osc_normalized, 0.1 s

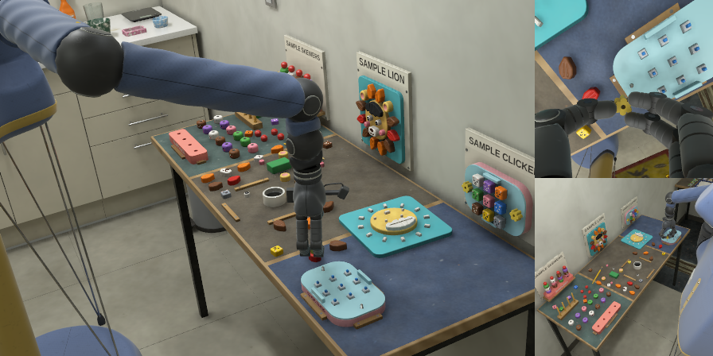R 318 -936 874, 0 1 -100, -81 -58 0, 12, tips 0 -21 158, 15 14 161, -15 12 161. Base. Camera -620 -1880 1735, 59 67 -45, 71 -70 -11

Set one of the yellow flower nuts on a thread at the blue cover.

[-0.065, -0.159, -0.001, 0.000, 0.000, 0.000, 1.00, 0.000, 0.007, 0.000, 0.000, -0.006, -0.004, 0.000, -0.006, -0.004, 0.000, 0.000, 0.000]
